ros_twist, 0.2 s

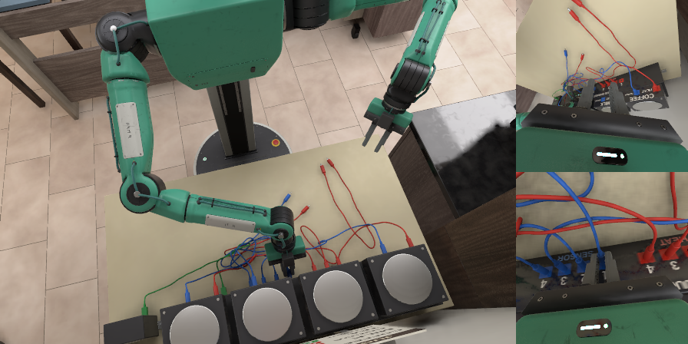R 688 45 50, 51 0 -86, 0 100 0, 11. L 431 352 259, 36 -36 -86, 72 69 1, 26. Base. Camera 801 -32 1098, -40 5 -91, 23 97 -4

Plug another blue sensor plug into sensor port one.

right_twist: {linear: {x: 0.028, y: 0.000, z: 0.001}, angular: {x: 0.00, y: 0.00, z: 0.00}}
right_gripper: {position: 0.000}
left_twist: {linear: {x: 0.000, y: 0.000, z: 0.000}, angular: {x: 0.00, y: 0.00, z: 0.00}}
left_gripper: {position: 0.026}
cmd_vel: {linear: {x: 0.000, y: 0.000}, angular: {z: 0.00}}
